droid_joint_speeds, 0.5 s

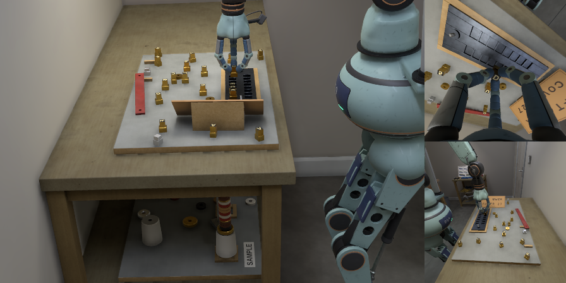R joints 1 21 126 -1 28 -90, 389 -9 91, 1 -1 -100, 0 100 -1, 11, tips 0 -11 146, 13 7 147, -13 7 147. Torso joints 316. Base. Camera 390 1538 722, 4 -87 -49, -100 -2 -4

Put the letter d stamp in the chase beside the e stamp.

[-0.05, 0.11, 0.00, -0.01, -0.11, 0.07, 1.00, 0.000, 0.000, 0.000, 0.000, 0.000, 0.000, 0.000, 0.000, 0.000, 0.000, 0.000, 0.000, 0.000]
